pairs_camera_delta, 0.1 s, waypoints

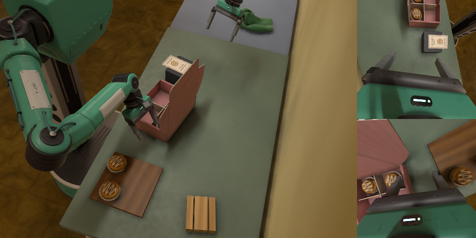R -115 37 1235, 32 75 57, -60 63 -50, 83. L 172 -362 1372, -37 82 44, -77 -53 36, 110. Base. Camera 1113, 4 -61 -79

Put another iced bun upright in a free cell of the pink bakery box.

R: position x=-40 y=+49 z=-43 rotation rx=-0.1 ry=+0.3 rz=+1.7 | L: position x=+0 y=+0 z=+0 | base forward=+0 left=+0 turn_left=+0.1
